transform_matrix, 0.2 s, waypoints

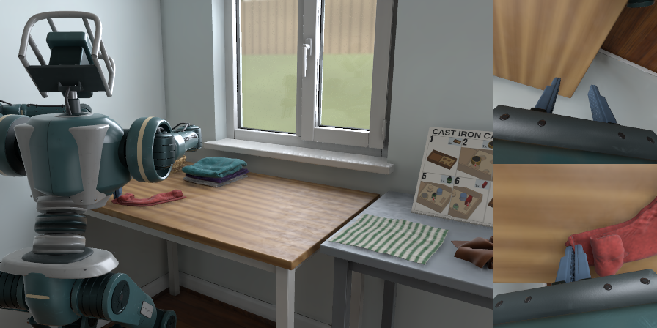R 390 79 774, 1 0 -100, -19 -98 0, 3. L 430 254 885, 8 26 -96, -96 27 -1, 47. Base. Camera -1077 -688 1291, 95 18 -24, 18 -98 -1
right matrix: 0.983 -0.185 0.010 0.390 -0.185 -0.983 0.002 0.079 0.009 -0.004 -1.000 0.774; gripper: 0.003
left matrix: -0.258 -0.963 0.079 0.430 -0.928 0.269 0.256 0.254 -0.268 -0.007 -0.963 0.885; gripper: 0.047
base: 0.000 0.000 0.000

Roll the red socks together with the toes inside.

right matrix: 0.983 -0.185 0.008 0.390 -0.185 -0.983 0.001 0.078 0.008 -0.002 -1.000 0.771
left matrix: -0.258 -0.963 0.078 0.431 -0.928 0.269 0.256 0.254 -0.268 -0.007 -0.964 0.885
